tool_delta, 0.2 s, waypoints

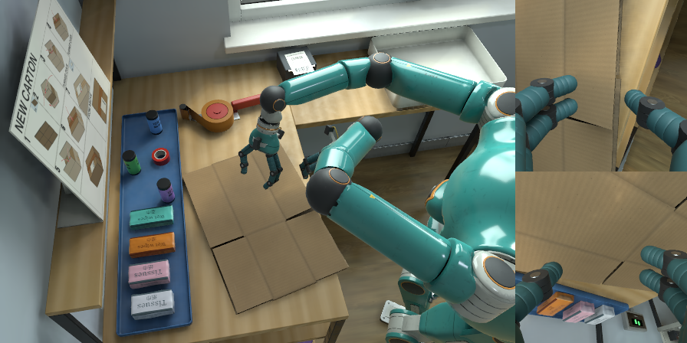R -22 1023 721, -21 90 -39, 80 -7 -59, 69, tips 0 -44 145, 12 43 147, -12 43 146. L 143 1035 743, -49 87 10, 84 43 34, 42, tips 0 30 145, 12 -29 146, -12 -29 146. Base. Camera 1144, -2 81 58, 100 2 0

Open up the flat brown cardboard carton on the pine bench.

R492500549501500500501t500500500i500500500m500500500 L503512539494501498499t500500500i500500500m500500500
